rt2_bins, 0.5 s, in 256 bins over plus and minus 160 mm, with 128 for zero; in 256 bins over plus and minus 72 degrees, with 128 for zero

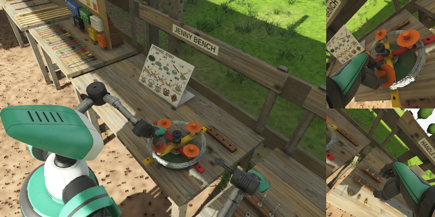R 553 -443 284, 1 0 -100, 100 10 1, 50, tips 15 14 124, 21 79 126, 3 79 126, -13 80 122, -28 82 109. L 490 7 152, 0 -1 -100, -96 -28 0, 10, tips 15 -28 124, 16 -60 125, 6 -45 63, -10 -43 56, -22 -42 51. Base. Camera 52 -614 1081, 44 60 -67, 81 -59 0

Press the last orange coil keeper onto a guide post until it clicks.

0 128 128 128 128 128 128 122 128 128 128 128 128 128 128 128 128 128 128 128 128 128 128 128 129 134 128 128 128 206 126 146 131 125 108 133 128 128 129 128 129 130 128 128 129 128 128 128
